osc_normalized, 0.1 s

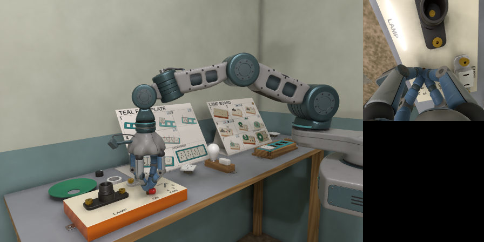R 588 356 75, 0 0 -100, 32 -95 0, 8, tips 0 -13 158, 8 0 157, 0 14 158, -8 0 156. Base. Camera 66 861 374, 60 -78 -15, -79 -61 -2

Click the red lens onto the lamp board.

[-0.003, -0.002, 0.013, 0.000, 0.000, 0.000, 1.00, 0.000, 0.000, 0.000, 0.000, 0.000, 0.000, 0.000, 0.000, 0.000, 0.000, 0.000, 0.000, 0.000, 0.000, 0.000]
